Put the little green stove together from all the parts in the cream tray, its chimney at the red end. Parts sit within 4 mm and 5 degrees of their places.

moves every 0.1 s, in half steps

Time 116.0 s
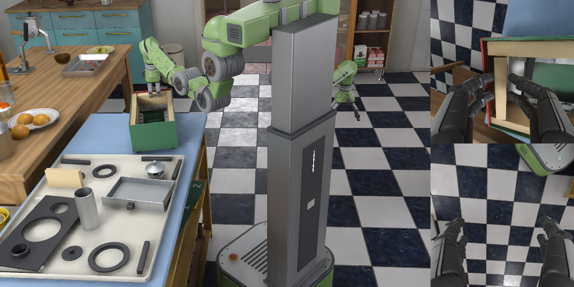C529 R647756761500600499400500499126t518426647i518574647m482574647r482426647e589695709 L419707754495596528510528405023t519518646i518479646m482480647r482518646e466664675

hold
Li500503499m500503499
Li500504499m500504499
L499498494m500505499
L499494494i500505499
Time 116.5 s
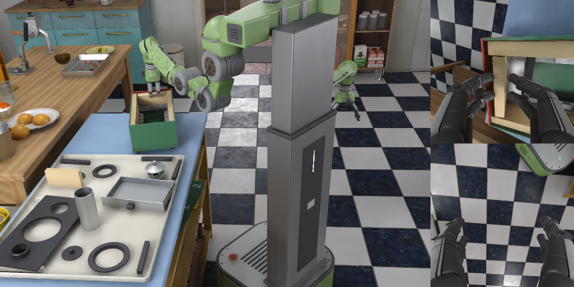C529 R647756761500600500400500499126t518426647i518574647m482574647r482426647e589695709 L419707754494596528510528405023t519518646i518479646m482480646r482519646e466664675

L500490496i500505499m500504499
L501486497
L501486497m500501500
L501488497t500501500i500499500m500498500r500501500
Lt500502500i500498501m500497501
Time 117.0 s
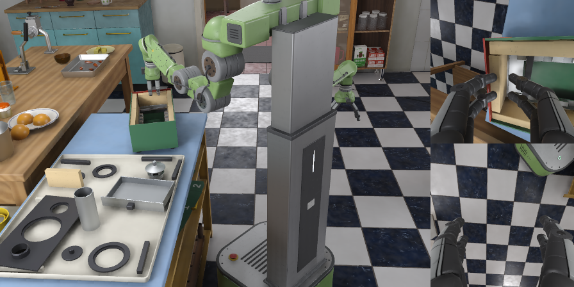C529 R647756761500600500400500499126t518426647i518574647m482574647r482426647e589695709 L419705753495596528510528405019t519518646i518483645m482483646r482519646e466663675

Li500497501
Lm500498501
hold
hold
L499484498t500503500i500497500m500497500r500504500
L498468496
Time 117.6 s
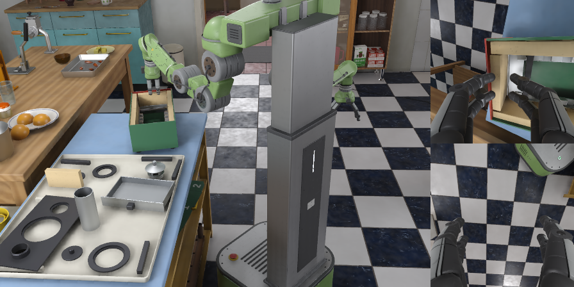C529 R647756761500600500400500499126t518426647i518574647m482574647r482426647e589695709 L418702754495596528510528405026t519521646i518479646m482479647r482521646e465662675

L494442492m500497500
L483426484498500501500
L459426469496502502500
L438444454495504503500
L421478435493506504500
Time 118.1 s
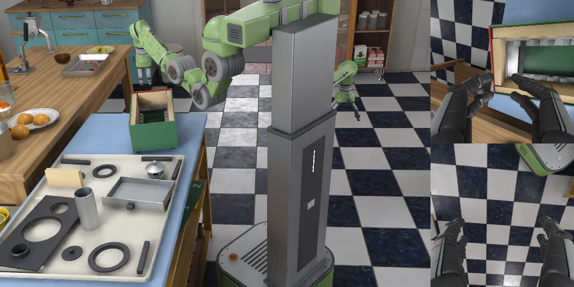C529 R647756761500600500400500499126t518426647i518574647m482574647r482426647e589695709 L409687747493597525508526404029t519523646i518478646m482477647r482523646e461652675

R499498498 L410504423491508505500
Re500498500 L409526416488508504500e457514477
L413536415488508504500e459518474
L421542413490508503500e462520470
L424540409490506503500
